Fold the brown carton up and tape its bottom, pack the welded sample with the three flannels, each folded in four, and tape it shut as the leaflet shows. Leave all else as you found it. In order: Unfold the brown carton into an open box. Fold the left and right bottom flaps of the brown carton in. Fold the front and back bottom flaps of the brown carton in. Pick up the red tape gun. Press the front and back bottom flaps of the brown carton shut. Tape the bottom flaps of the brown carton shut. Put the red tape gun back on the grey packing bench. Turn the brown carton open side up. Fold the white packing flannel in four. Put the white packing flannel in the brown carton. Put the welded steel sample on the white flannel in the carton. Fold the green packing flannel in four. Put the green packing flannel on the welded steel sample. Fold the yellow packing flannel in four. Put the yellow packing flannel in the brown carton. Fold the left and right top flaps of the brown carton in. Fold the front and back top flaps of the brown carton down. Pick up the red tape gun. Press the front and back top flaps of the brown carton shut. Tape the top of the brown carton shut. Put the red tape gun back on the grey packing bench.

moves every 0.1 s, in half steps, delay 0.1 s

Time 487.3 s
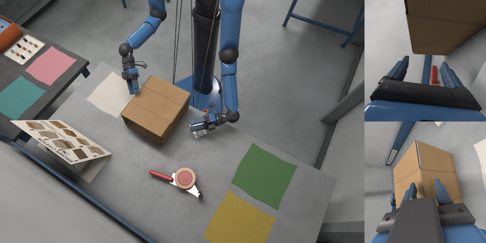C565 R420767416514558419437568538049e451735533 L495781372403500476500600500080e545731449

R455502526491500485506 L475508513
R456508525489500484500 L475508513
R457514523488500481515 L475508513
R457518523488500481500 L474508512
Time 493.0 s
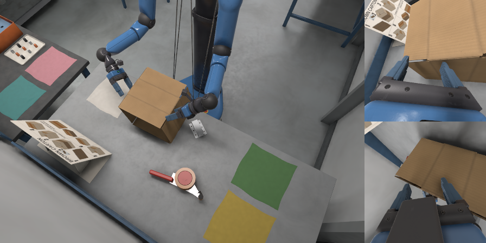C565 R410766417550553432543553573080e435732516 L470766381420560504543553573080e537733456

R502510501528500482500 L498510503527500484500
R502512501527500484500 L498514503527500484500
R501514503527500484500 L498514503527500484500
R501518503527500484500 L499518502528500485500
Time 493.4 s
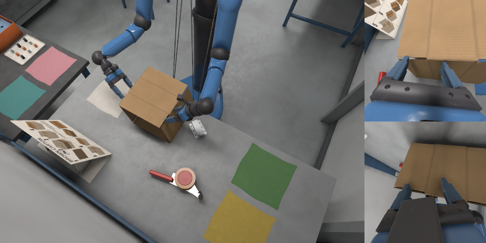C565 R410769418558559443549531582080e430730510 L470768382429568517549531582080e534731448

R501522503527500484500 L498522503527500486500
R502526501524500484500 L498528503523500486500
R504530500519500488500 L498530503519498488500
R506530499514502492500 L495532504513498494500
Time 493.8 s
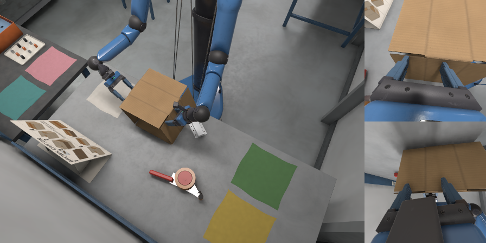C565 R409773418565562456551508586080e424726503 L470773382437571532552508585080e531727440

R507532500510502495500 L497532505507500497500
R507520500 L498520503
R508510498 L497510501500498500500
hold
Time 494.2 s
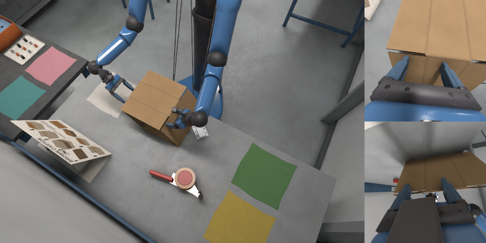C565 R409778419567562460551501586080e422724501 L471778382440571537552500585081e530725436

hold
R495498504 L494502501
R483494513501500498500
R470488522499498502500
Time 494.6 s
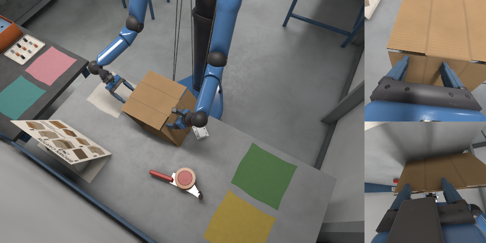C565 R409779419567562460551500586080e422724501 L470778382440571537552499585081e530725436

R465486530499494509497
R478490531497490517500
R495494527494486525500
R505496526495482527500
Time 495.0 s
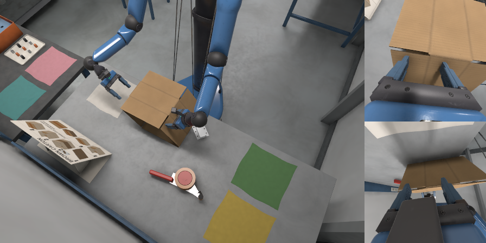C565 R403776425564566462547505588080e421725503 L470779382439571537551500586080e530725436

R505496526495482527496
R503496525494482529500
R501496524494482529500
R501496524495482527500
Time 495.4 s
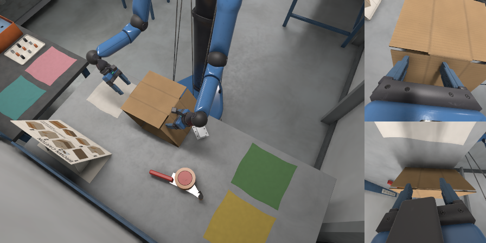C565 R403775431553578466533518593073e427729508 L470779382439571536551500586080e530725437

R503496525495484527496
R504496524495484527500
R502494523495482527500
R501494524493482526500
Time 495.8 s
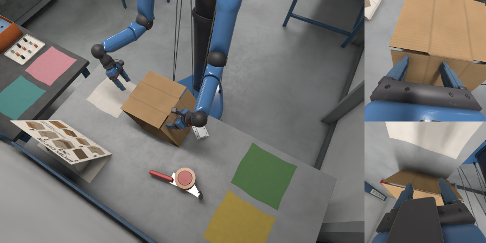C565 R404774436539586469515527595069e434732514 L470779382439571536551500586080e530725437

R501494524493482526496
R501496524495484527500
R501494524495484527500
R502494523495482527500
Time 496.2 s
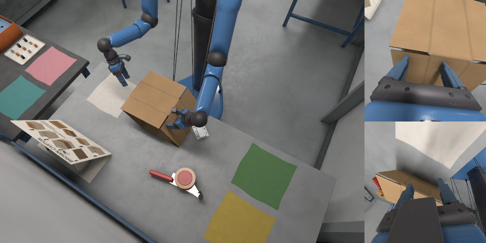C565 R404773441525592469496533594065e440734520 L470779382439571536551500586080e530725437

R502494523495482527496
R501492522495484527500
R501492522495484527500
R502492523494482529500
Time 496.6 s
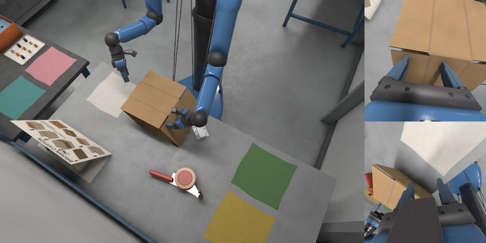C565 R404772446509594467476534591061e447735528 L470779382439571536551500586080e530725437

R502492523492482528495
R501492522493484526500
R501492522495484527500
R502492523494484529500
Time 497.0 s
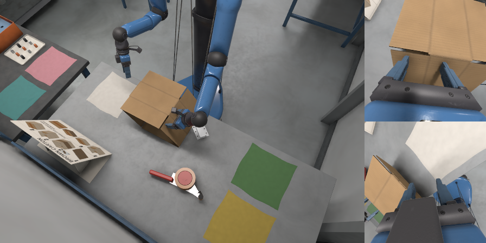C565 R405770451493592462457531585056e453735537 L470779382439571536551500586080e530725437

R503492521492484528500
R506494520492484528500
R508496521492486528497
R511498521489486529500
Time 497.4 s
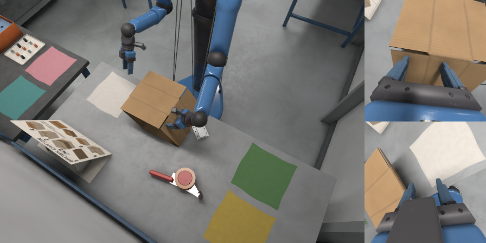C565 R405768456480588457442525578056e460733548 L470779382439571536551500586080e530725437

R514500518488488528500
R519502519486490527500
R523504516483490527503
R525506516480490528505
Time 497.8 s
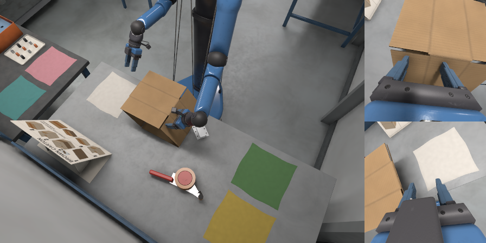C565 R409768460466577446429517569053e467729563 L470779382439571536551500586080e530725437

R527508517480492525508
R530510516480494525500
R531510515478494524506
R529508513480494521500
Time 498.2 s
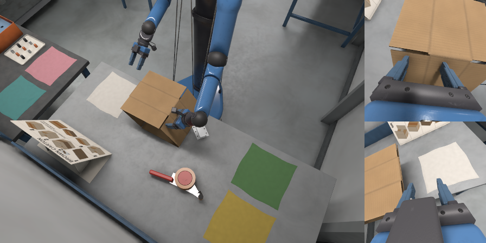C565 R414770464456562435423512563059e465722578 L470779382439571536551500586080e530725437

R528508512484494518500
R526510511484494518503
R528510512483494520500
R529506513481494523500
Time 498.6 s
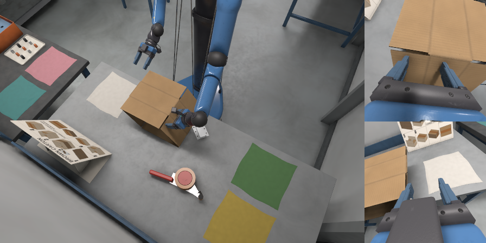C565 R421772467451543424418507557067e452718586 L470779383439571536551500586080e530725437

R528502512479496522500
R524502510481496519503
R519504507487496513500
R514502504492498509500
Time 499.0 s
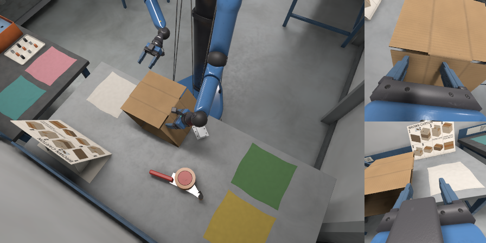C565 R427774470449523417415501552070e428718580 L470779383439571536551500586080e530725437

R508500503
R503500502499500502500
R502500501 L502498501
hold
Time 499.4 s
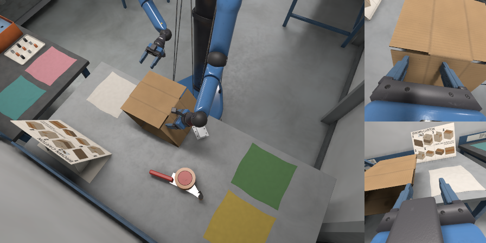C565 R429774471449518416414499551070e422719575 L470779382439571536551500586080e530725437

L503498499
L510496495
L520494487
L534488479
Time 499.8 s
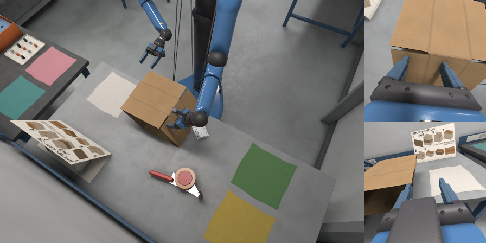C565 R429774471449518416414499551070e422719575 L471778382439571536551500586080e530725436

L547484473
L557482469497502498500
L560480471492508497500
L551482482486516496500
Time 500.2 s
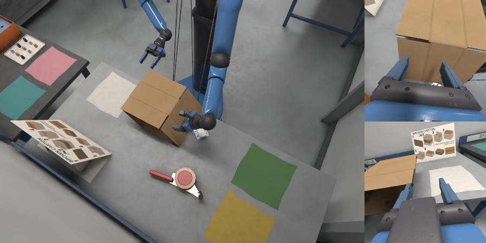C565 R429774471449518416414499551070e422719575 L479776377439571536551500586080e533724433

L540486496480522495500
L533490504478524494500
L532490506478524494500
L532490506478524494500
